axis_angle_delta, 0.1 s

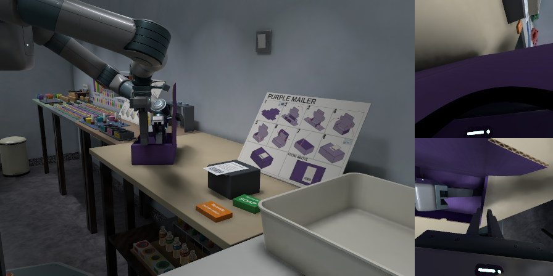R 484 -59 95, 0 -1 -100, -27 -96 1, 18. L 538 -46 17, -17 -75 -64, -21 -60 77, 0. Base. Camera 312 -1297 386, 31 92 -22, 95 -32 0

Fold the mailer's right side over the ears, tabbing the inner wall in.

right position: -0.1 -0.2 -1.2; rotation: -0.08 0.99 0.11 0.1
left position: -0.2 -0.2 -0.6; rotation: 1.00 -0.04 -0.08 0.5
base: 0.0 0.0 0.0
